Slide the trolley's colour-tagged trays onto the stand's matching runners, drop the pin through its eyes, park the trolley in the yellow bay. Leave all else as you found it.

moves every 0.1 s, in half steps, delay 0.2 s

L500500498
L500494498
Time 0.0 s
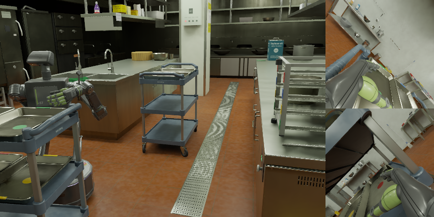C515 R203679693568503427428487432096t515488623i521606624m504606625r487607622l472604602e228653799 L341582622403510478477492597096t515512623i521394624m504394625r487393622l472396602e385633708

L500486498
L498474498
L498462498
L500462498
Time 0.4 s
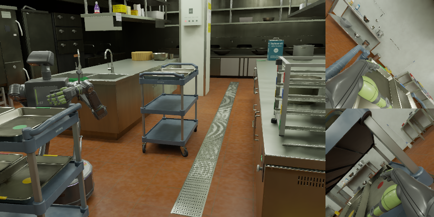C515 R203679693568503427428487432096t515488623i521606624m504606625r487607622l472604602e228653799 L341580622403510478477492597096t515512623i521394624m504394625r487393622l472396602e385632708

L500470498
L500482498
hold
hold
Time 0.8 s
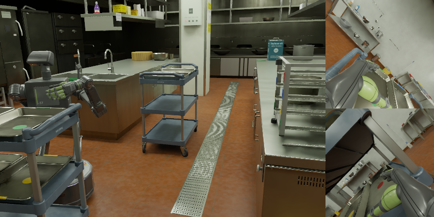C515 R203679693568503427428487432096t515488623i521606624m504606625r487607622l472604602e228653799 L341572622403510478477492597096t515512623i521394624m504394625r487393622l472396602e386627705

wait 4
L498500496
hold
hold
hold
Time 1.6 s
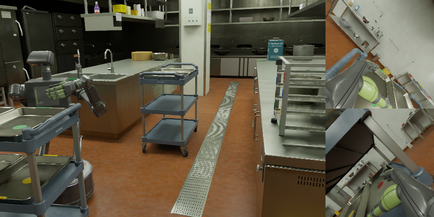C515 R203679693568503427428487432096t515488623i521606624m504606625r487607622l472604602e228653799 L341572622403510478477492597096t515512623i521394624m504394625r487393622l472396602e386626705

hold
B497504501
B491511504
L504498504 B484519506
B479525508
R502496502 B474531510
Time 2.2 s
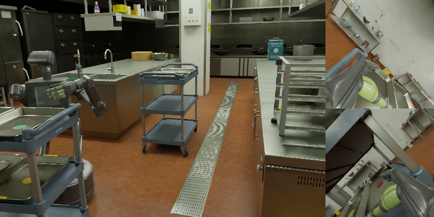C515 R204680694568503427428487432096t515488623i521606624m504606625r487607622l472604602e230653801 L342572623403510477476491597096t515512623i521394624m504394625r487393622l472396602e388626707

B469537512
B465542513
B462545515
B459548516
